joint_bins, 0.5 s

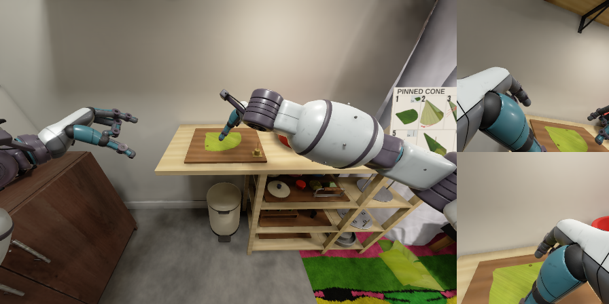R joints 112 39 -70 117 31 -76 108, 823 -4 131, 39 50 -77, 90 -39 20, 73, tips 21 -8 153, 22 115 154, 9 55 93. L joints 44 43 19 133 65 -57 49, 661 289 186, 45 -74 -51, -87 -23 -43, 72, tips 21 8 153, 21 -114 154, 8 -54 93. Torso joints 277. Base. Head 0 36. Camera 267 0 402, 81 0 -58, 0 -100 0

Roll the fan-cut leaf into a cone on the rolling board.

125 127 127 124 124 133 127 101 128 138 128 128 114 128 128 128 128 166 124 77 113 103 129 119 102 128 118 128 128 142 128 128 128 128 128 128 128 128 128 128
